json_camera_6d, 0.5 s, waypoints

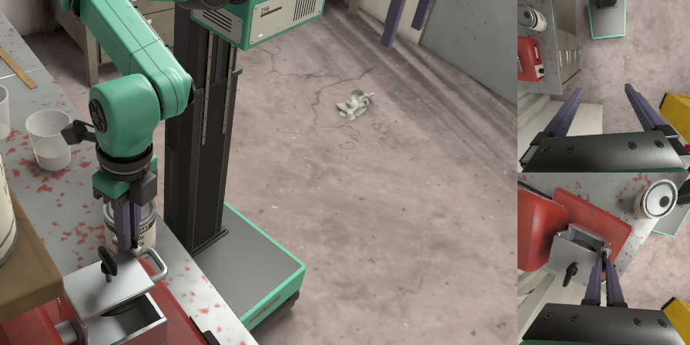R -186 92 856, -12 73 67, 55 -51 66, 7. L 232 -228 959, -12 73 67, 68 -44 59, 80. Camera 1710, 12 -73 -67
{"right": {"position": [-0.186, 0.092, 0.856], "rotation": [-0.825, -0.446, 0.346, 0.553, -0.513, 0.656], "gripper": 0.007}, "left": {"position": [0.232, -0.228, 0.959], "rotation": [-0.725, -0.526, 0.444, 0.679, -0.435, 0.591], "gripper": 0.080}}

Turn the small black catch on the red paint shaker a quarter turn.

{"right": {"position": [-0.183, 0.088, 0.862], "rotation": [-0.973, -0.219, 0.071, 0.199, -0.646, 0.737], "gripper": 0.000}, "left": {"position": [0.231, -0.227, 0.959], "rotation": [-0.725, -0.526, 0.445, 0.679, -0.435, 0.592], "gripper": 0.080}}
